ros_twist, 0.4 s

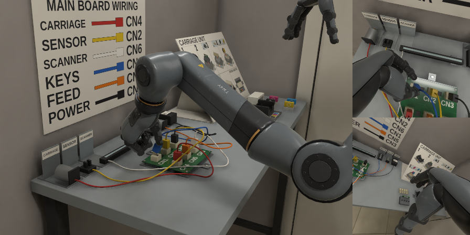R 504 11 310, 0 0 -100, 100 0 0, 96, tips 17 -13 122, 29 106 124, 6 107 125, -18 107 121. L 682 358 55, 12 -63 -77, -51 -71 49, 8, tips 15 -28 125, 25 -60 125, 6 -44 70, -13 -40 62. Base. Camera 49 828 378, 72 -62 -31, -65 -76 3

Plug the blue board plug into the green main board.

right_twist: {linear: {x: 0.000, y: 0.000, z: 0.000}, angular: {x: 0.00, y: 0.00, z: 0.00}}
right_gripper: {position: 0.096}
right_thumb: {thumb_x: 0.000, thumb_y: 0.000, thumb_z: 0.000}
right_index: {index_x: 0.000, index_y: 0.000, index_z: 0.000}
right_middle: {middle_x: 0.000, middle_y: 0.000, middle_z: 0.000}
right_ring: {ring_x: 0.000, ring_y: 0.000, ring_z: 0.000}
left_twist: {linear: {x: 0.003, y: 0.005, z: -0.004}, angular: {x: -0.08, y: 0.18, z: -0.29}}
left_gripper: {position: 0.000}
left_thumb: {thumb_x: 0.000, thumb_y: 0.000, thumb_z: 0.000}
left_index: {index_x: 0.000, index_y: 0.000, index_z: 0.000}
left_middle: {middle_x: 0.000, middle_y: 0.000, middle_z: 0.000}
left_ring: {ring_x: 0.000, ring_y: 0.000, ring_z: 0.000}
cmd_vel: {linear: {x: 0.000, y: 0.000}, angular: {z: 0.000}}
